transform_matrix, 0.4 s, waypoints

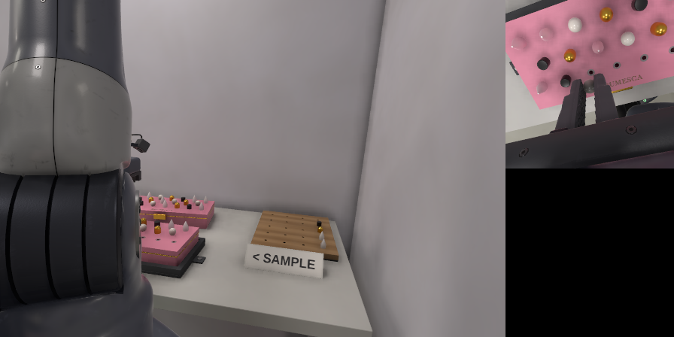R 261 277 951, 1 0 -100, 40 -92 0, 13. Base. Camera -51 -260 1174, 83 52 -19, 54 -84 6
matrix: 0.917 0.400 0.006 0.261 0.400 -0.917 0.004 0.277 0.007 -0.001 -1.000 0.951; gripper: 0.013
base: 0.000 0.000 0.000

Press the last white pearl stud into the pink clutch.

matrix: 0.917 0.400 0.006 0.262 0.400 -0.917 0.004 0.276 0.007 -0.002 -1.000 0.947; gripper: 0.000
